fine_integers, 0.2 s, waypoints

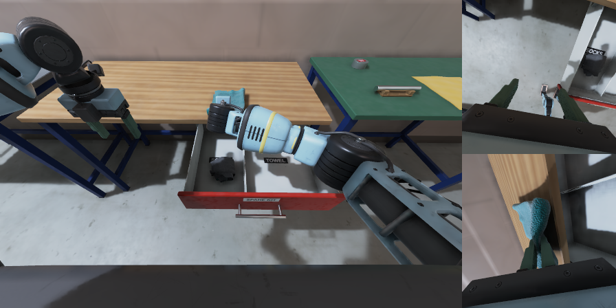R 728 22 878, 87 -3 -50, -50 3 -87, 9. L 518 308 955, 1 0 -100, -1 -100 0, 80. Base. Head 0 52. Camera 206 0 1255, 62 0 -78, 0 -100 0
72769,2151,87814,-15503,16220,-9334,911,51763,30784,95465,-31406,110,-188,8006,0,0,0,-14,9009

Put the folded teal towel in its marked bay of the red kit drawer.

73089,2186,91992,-16577,17300,-8303,34,51755,30795,95445,-31407,110,-186,8006,-3,-2,1,-17,9010
